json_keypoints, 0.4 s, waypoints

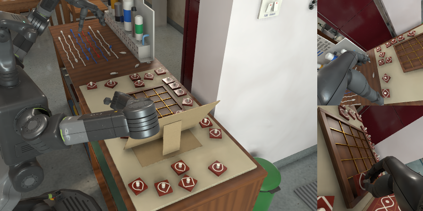R 513 -157 83, 29 -16 -94, 89 40 21, 4, tips 14 36 124, 23 57 125, 6 55 125, -10 43 56, -22 42 51. L 468 186 413, 0 0 -100, -100 0 0, 96, tips 15 12 123, 21 -106 124, 4 -106 125, -13 -107 122, -28 -104 102. Base. Camera -90 -966 926, 51 61 -61, 77 -63 1
{"right": {"points": [477.7, -138.1, 195.8, 501.7, -162.1, 80.1, 523.4, -152.3, 85.1], "thumb": [14.1, 36.4, 123.5], "index": [22.8, 56.6, 125.4], "middle": [5.7, 54.9, 124.7], "ring": [-10.0, 43.1, 55.7], "little": [-22.0, 42.0, 50.7]}, "left": {"points": [468.7, 186.3, 533.5, 410.4, 186.1, 413.6, 526.4, 186.0, 413.3], "thumb": [15.0, 12.0, 123.1], "index": [21.1, -105.7, 124.2], "middle": [4.0, -106.2, 125.3], "ring": [-12.5, -106.9, 121.5], "little": [-28.1, -104.4, 102.2]}, "base": [0.0, 0.0, 0.000]}

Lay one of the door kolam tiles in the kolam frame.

{"right": {"points": [475.9, -139.6, 192.4, 503.7, -161.9, 77.4, 521.3, -153.6, 81.8], "thumb": [16.8, 51.6, 117.9], "index": [20.8, 44.2, 120.5], "middle": [5.6, 50.1, 122.6], "ring": [-10.2, 43.3, 55.7], "little": [-21.7, 42.0, 50.6]}, "left": {"points": [468.8, 186.7, 533.2, 410.4, 186.5, 413.4, 526.4, 186.5, 413.0]}, "base": [0.1, 0.0, 0.000]}
